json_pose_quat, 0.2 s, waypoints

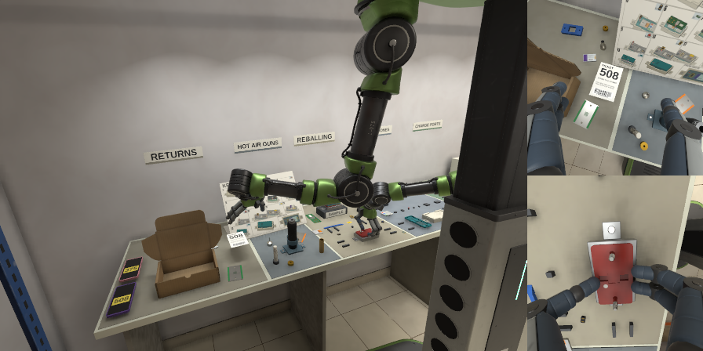R 369 12 806, 1 -4 -100, -99 -12 0, 38, tips 0 -27 129, 12 28 131, -12 27 131. L 368 572 1003, 57 17 -80, 29 -96 1, 126, tips 0 75 145, 12 -74 147, -12 -74 147. Base. Camera -504 688 1411, 94 -21 -28, -24 -97 -7
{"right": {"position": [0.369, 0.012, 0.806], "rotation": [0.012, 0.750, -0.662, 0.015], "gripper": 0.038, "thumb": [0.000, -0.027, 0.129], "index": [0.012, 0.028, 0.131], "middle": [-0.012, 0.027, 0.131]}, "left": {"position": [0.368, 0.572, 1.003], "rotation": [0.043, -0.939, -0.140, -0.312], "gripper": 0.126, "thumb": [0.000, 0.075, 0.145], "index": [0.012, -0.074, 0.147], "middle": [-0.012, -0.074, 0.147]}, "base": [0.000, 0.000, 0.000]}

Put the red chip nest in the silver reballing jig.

{"right": {"position": [0.369, 0.013, 0.804], "rotation": [0.011, 0.750, -0.661, 0.016], "gripper": 0.023, "thumb": [0.000, -0.022, 0.127], "index": [0.012, 0.025, 0.130], "middle": [-0.012, 0.023, 0.130]}}
